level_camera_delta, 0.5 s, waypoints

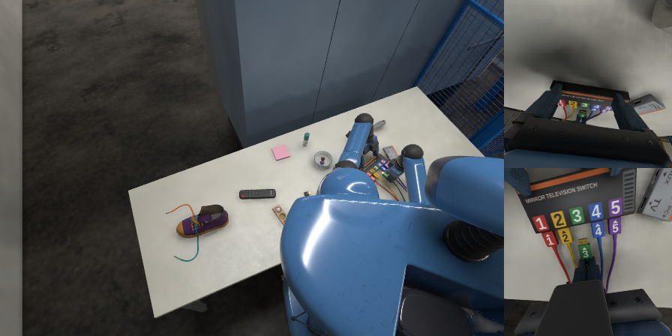R 610 1220 610, 0 100 0, 78 0 62, 6. L 526 1217 714, 30 88 -37, 78 -1 62, 93. Base. Camera 1250, -3 87 49, 100 4 0

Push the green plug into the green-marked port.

R502501503500500500494 L501517492500500500501 B500500500
